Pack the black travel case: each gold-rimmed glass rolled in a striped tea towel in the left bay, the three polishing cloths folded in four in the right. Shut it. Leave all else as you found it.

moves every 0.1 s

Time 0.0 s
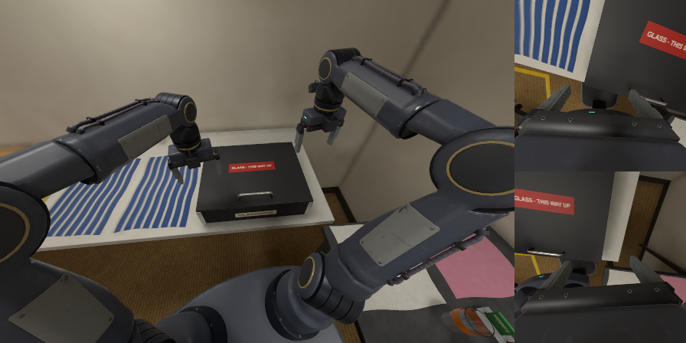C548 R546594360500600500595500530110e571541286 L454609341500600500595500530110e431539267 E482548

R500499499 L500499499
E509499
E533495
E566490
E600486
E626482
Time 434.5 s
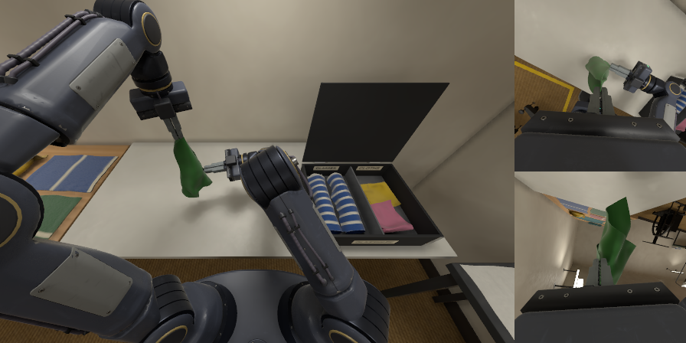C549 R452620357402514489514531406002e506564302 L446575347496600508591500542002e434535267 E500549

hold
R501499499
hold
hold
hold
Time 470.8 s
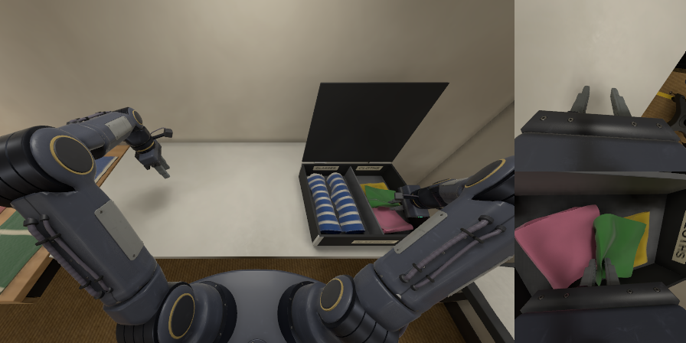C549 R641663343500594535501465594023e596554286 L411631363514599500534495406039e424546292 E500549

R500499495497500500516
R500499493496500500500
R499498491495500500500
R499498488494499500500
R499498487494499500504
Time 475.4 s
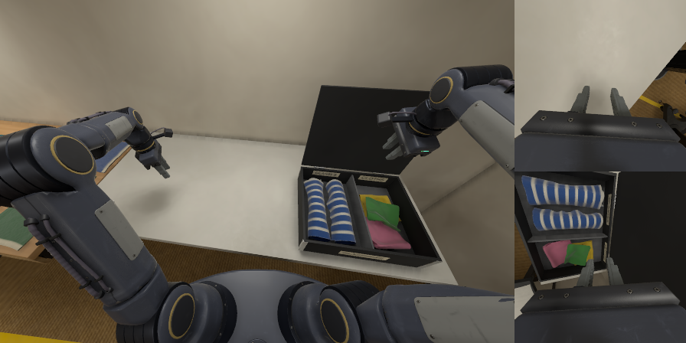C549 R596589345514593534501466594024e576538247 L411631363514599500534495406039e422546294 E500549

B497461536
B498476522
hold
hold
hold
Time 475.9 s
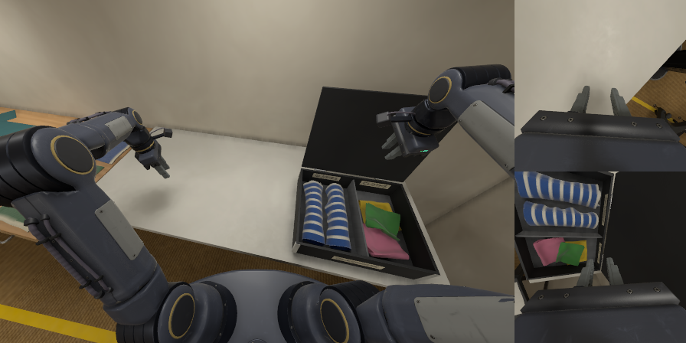C549 R596589345514593533500466594024e579538248 L411631363514599500534495406039e424546292 E500549

hold
hold
hold
hold
hold
R500496499e500496501 L500496499e500497501
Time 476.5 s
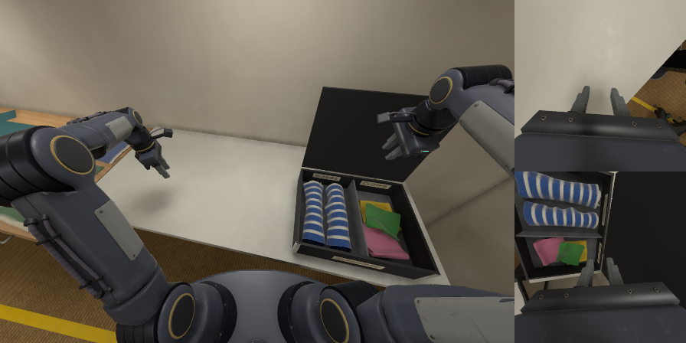C549 R596589345514593534500466594024e579538247 L411631363514599500534495406039e424546292 E500549

R500489499e500489501 L500489499e500490501
R500481499e500482501 L500481499e500482500
R500475498e500479501 L500475499e500479499
R500472498e500479501 L500472499e500478499
R500477499e500479501 L500476499e500479500
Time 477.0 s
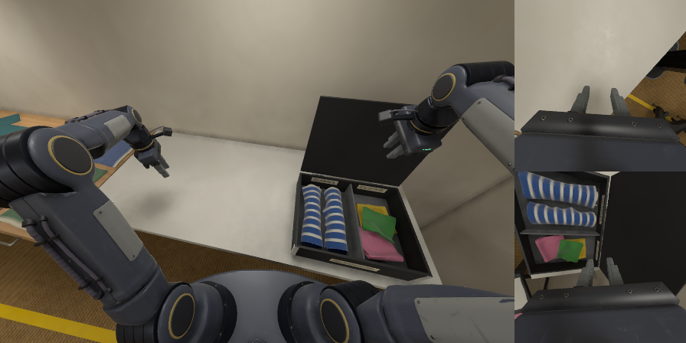C549 R596587345514593534500466594024e579537247 L411630363514599500534495406039e424544292 E500549

R500478499e500478501 L500478499e500479501
R500478499e500478501 L500478499e500478501
R500478499e500478501 L500478499e500479501
R500483499e500479501 L500483499e500480502
R500490499e500484500 L500491499e500486503
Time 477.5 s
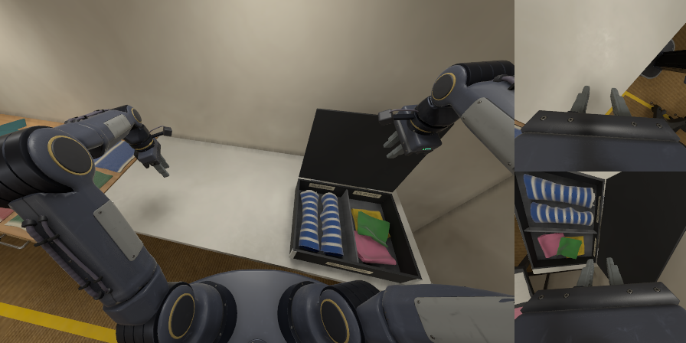C549 R596588345514593534501466594024e580538248 L411630363514599500534495406039e424546292 E500549

hold
hold
hold
hold
R496494506502503499500
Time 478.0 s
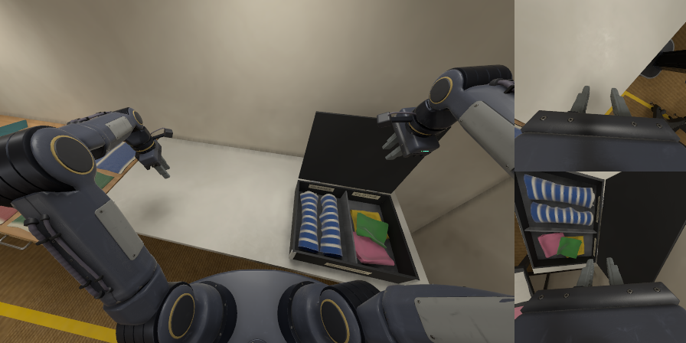C549 R596589345514593534501466594024e580538247 L411631363514599500534495406039e424546292 E500549

R493487515503507498500
R488480524505511496500 L500499499
R486476531507513495500
R490476535507513495500
R497478536506511494500
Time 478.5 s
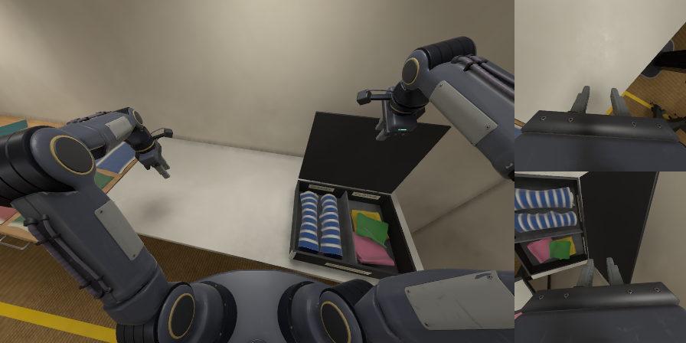C549 R591580357525589538514458590024e577537259 L411631363514599500534495406039e424546292 E500549

R508482538504508494500
R518487538502505493500
R523490538501504493500
R522491535501503494500
R519496530498502495500
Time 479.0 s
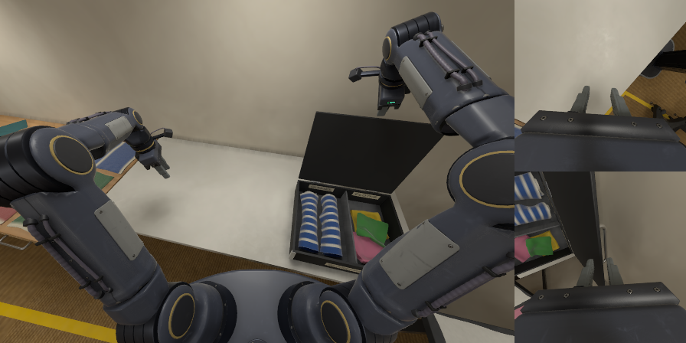C549 R599572379541583537520452586024e572540281 L411631363514599500534495406039e424546292 E500549

R515503524495501497500
R512509520492501498500
R510511517491501500500
R507510513493501500500
R505507509495501500500
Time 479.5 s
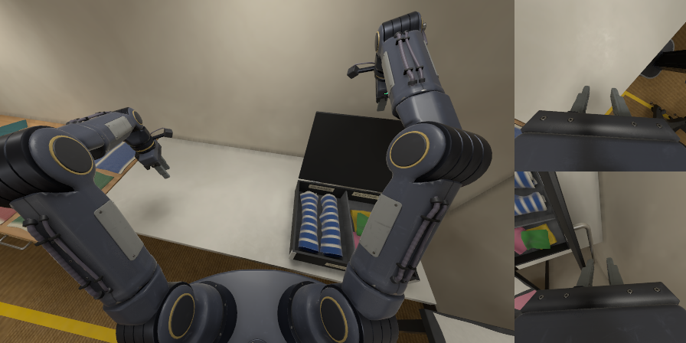C549 R605576390543587525520463591024e569550301 L411631363514599500534495406039e424546291 E500549

R503503503497500500500
R501501500
hold
hold
hold
R500503498498500500500
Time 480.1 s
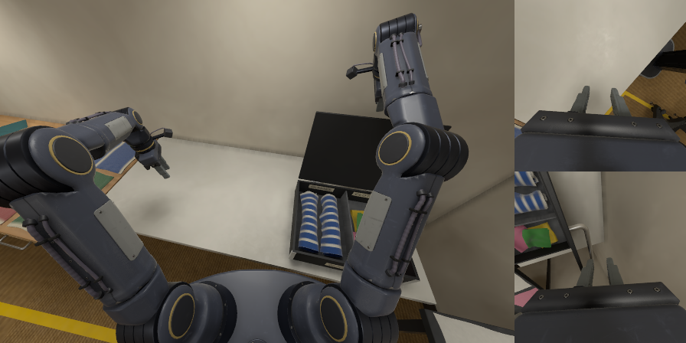C549 R606577391543587523520466592024e569553305 L411631363514599500534495406039e424546291 E500549

R501508498495500501500
R501515498492500502500
R502519498490500502500
R502519497490500502500
R502518497491500502500
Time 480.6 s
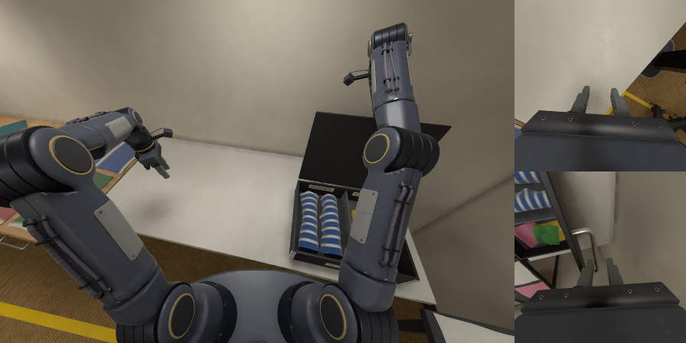C549 R607585391541591510521480596024e569561314 L411631363514599500534495406039e424546291 E500549

R502515496493500502500
R502514497494500501500
R503513497495500501500
R503513497496500501500
R502510496497500501500
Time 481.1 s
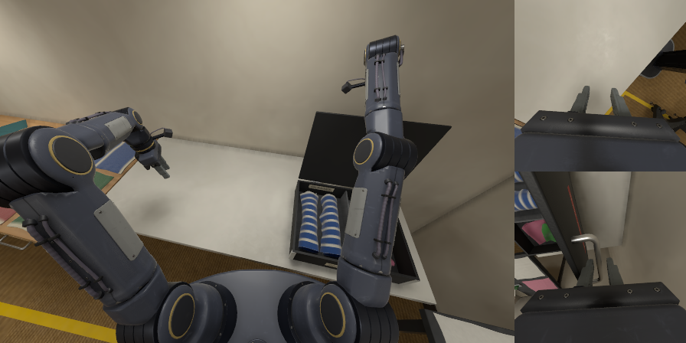C549 R608593390538592500521491597024e569568319 L411631362514599500534495406039e424546291 E500549

R501506496498500500500
R501503497
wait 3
R500500498500500500494
hold
hold
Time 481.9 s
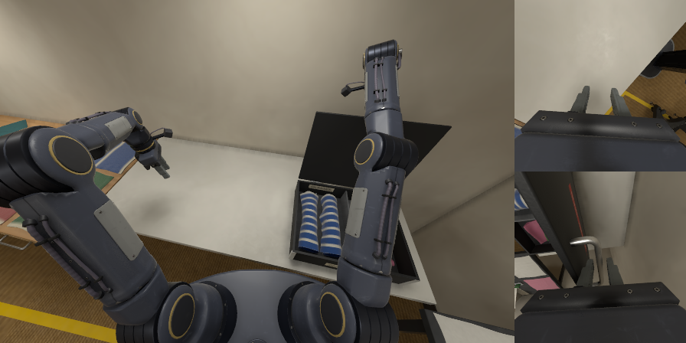C549 R608594390538592498521493597024e570568319 L411631363514599500534495406039e424546291 E500549

hold
hold
R499499498500500500494
hold
R500500499500500500496
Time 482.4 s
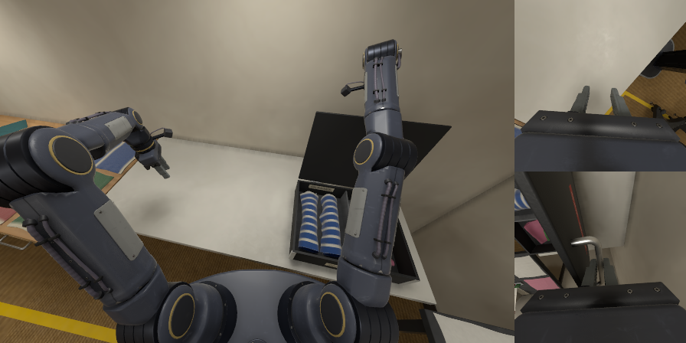C549 R608594390538592498521493597010e569569320 L411631363514599500534495406039e424546291 E500549

hold
hold
hold
R500500498500500500497
hold
hold
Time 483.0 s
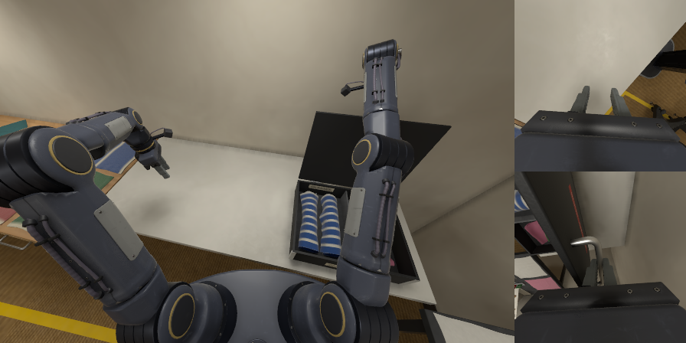C549 R608594390538592498522493597010e569570321 L411631363514599500534495406039e424546291 E500549

hold
hold
R499499492
R498497485501499500500
R496497480
R496497479500499501500
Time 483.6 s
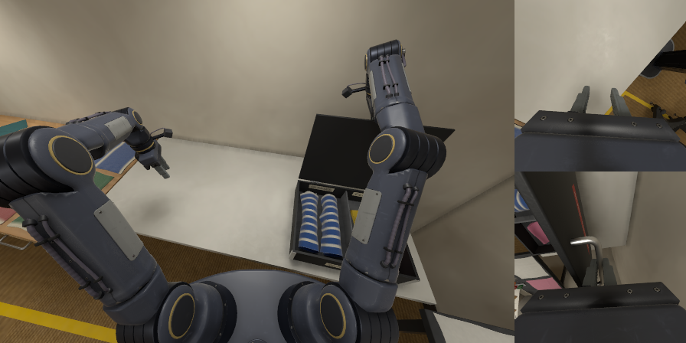C549 R607594385538593499522492597010e570560312 L411631363514599500534495406039e424546292 E500549

R496498478500499502500
R495499477501499502500
R495500474501499503500
R494501473501499503500
R494502472501499503500
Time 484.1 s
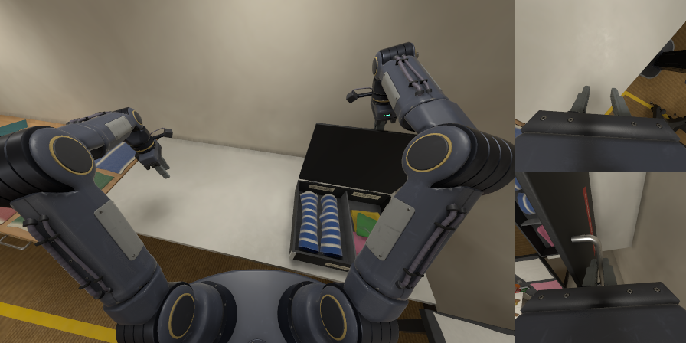C549 R604593372534594501522491597010e573548296 L411631363514599500534495406039e424546292 E500549

R494503472501499504500
R494504471501499504500
R493506470501499504500
R493507469501499504500
R493509469501499504500
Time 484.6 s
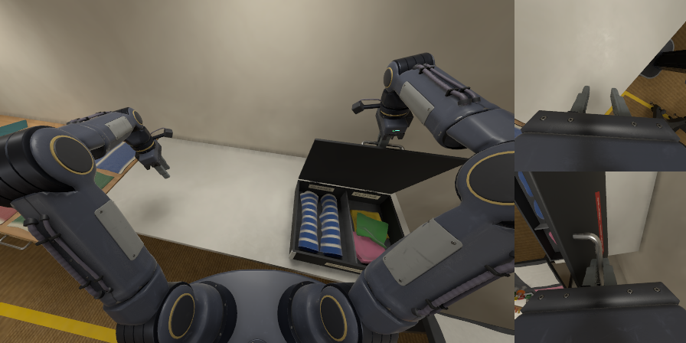C549 R601595359528596504522489597010e576541278 L411631363514599500534495406039e424546292 E500549

R493511468501499504500
R493512468501499505500
R493514468501499505500
R493516467501499505500
R493518468501498505500
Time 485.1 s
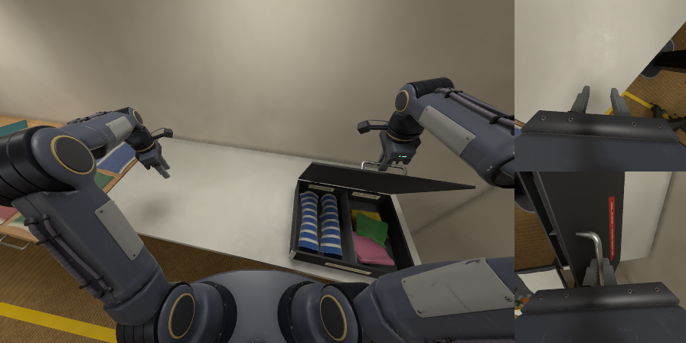C549 R597601342520598507522489597010e578538260 L411631363514599500534495406039e424546293 E500549

R493519469501499505500
R493520471502499504500
R494521472502499504500
R493523472502499505500
R494524473501499505500
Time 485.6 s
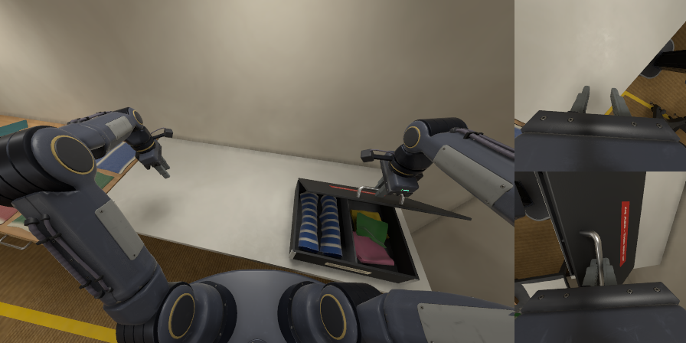C549 R593612326512599510522487597010e579539243 L411631363514599500534495406039e424546293 E500549

R494525475501499504500
R494525476502499504500
R495526479502499505500
R495526480502499504500
R496526482
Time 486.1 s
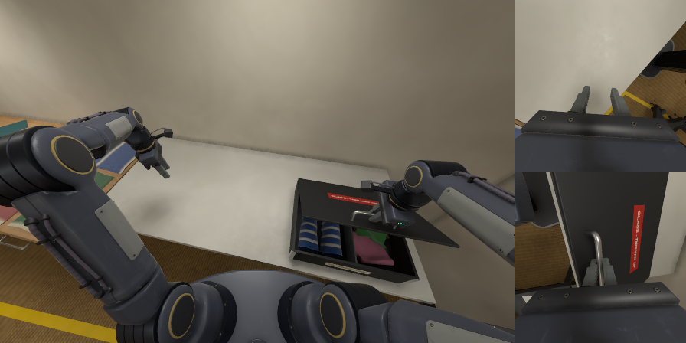C549 R589628312504599514522485596010e577540232 L411631363514599500534495406039e424546293 E500549

R497526483501499501500
R497525485
R498525486
R498524488
R498525488501500499500
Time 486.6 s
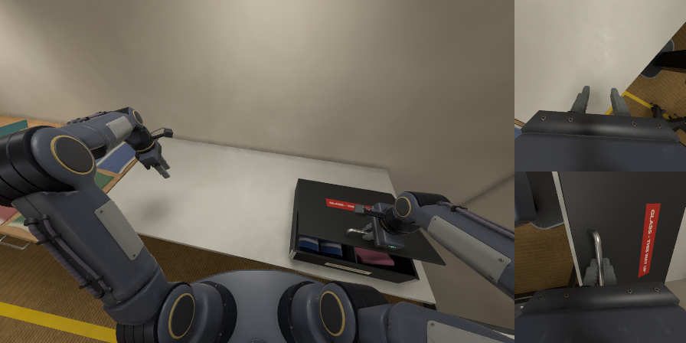C549 R587642304503599515522485596010e576541230 L411631363514599500534495406039e424546293 E500549

R498524490
R499523491
R499521492500499500500
R499520493
R499519494
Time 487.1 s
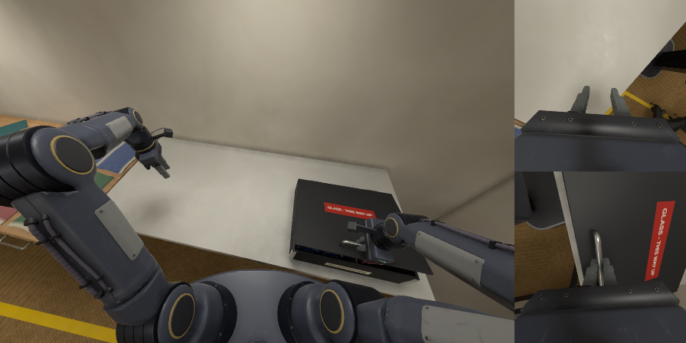C549 R586654299504599516522483596010e576539236 L411631363514599500534495406039e424546292 E500549

R500518495500500500500
R500516496
R500515496
R500513497
R500511497
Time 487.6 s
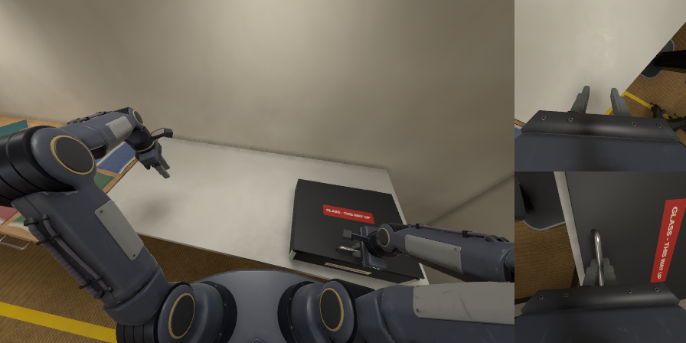C549 R586663297503599516522483596010e578538247 L411631363514599500534495406039e424546292 E500549

R500509498
R500507498501500500500
R500506498
R500505498
hold
hold
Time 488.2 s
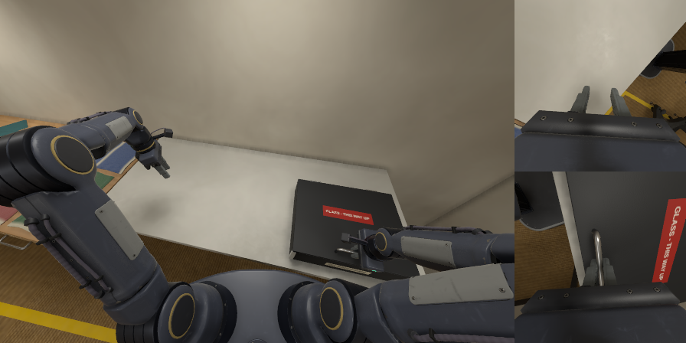C549 R586666297504598518522482596010e579538253 L411631363514599500534495406039e424546292 E500549

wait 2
R501502498499500500509
hold
R501501498499500500521
R500500498
R499496498500500500511
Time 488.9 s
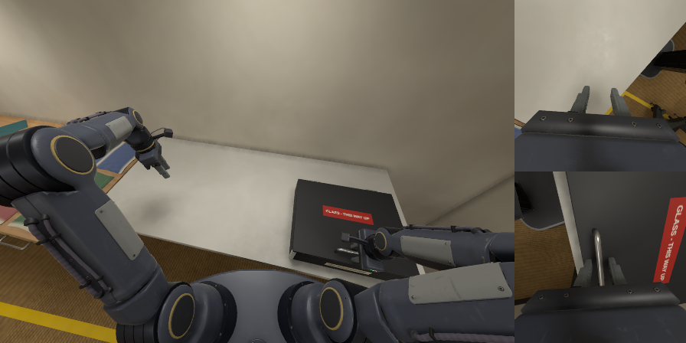C549 R586666297504599517522483596031e579538253 L411631363514599500534495406039e424546292 E500549

R499490497
R499484496500500500506
R499479495
R499475495500500500507
R498473497
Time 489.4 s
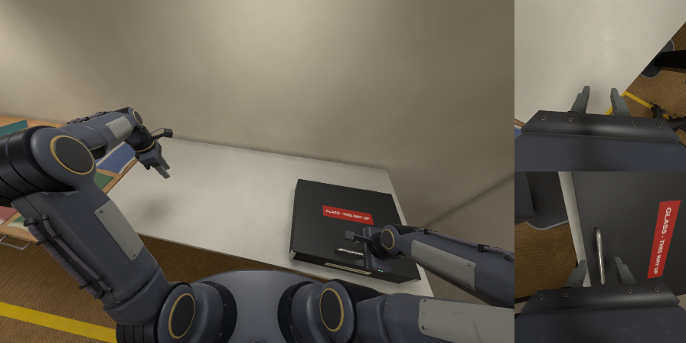C549 R585657295504598517522483596053e576539237 L411631363514599500534495406039e424546292 E500549

R497472499500501500508
R494470503499503501500
R491468507499505501508
R490467509499506501500
R489466510499507502508
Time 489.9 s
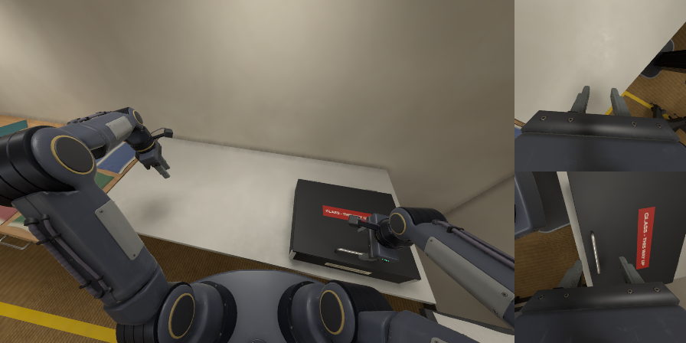C549 R582641298504599516528484595069e574543222 L411631363514599500534495406039e424546292 E500549

R489466510499507502500
R490468509499506502504
R492475507499504501500
R494482505500503501500
R497491502
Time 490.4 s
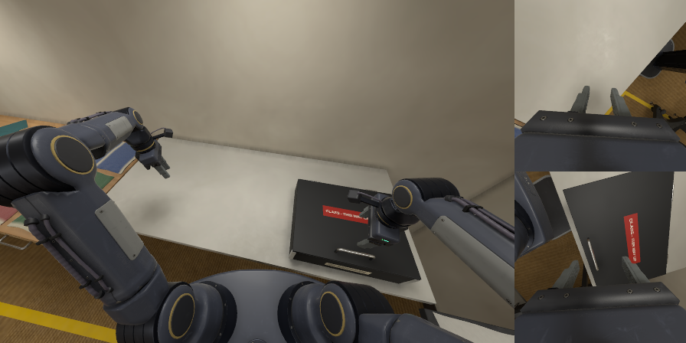C549 R577626302503599514537486592081e575544220 L411631363514599500534495406039e424546292 E500549

hold
hold
hold
hold
hold
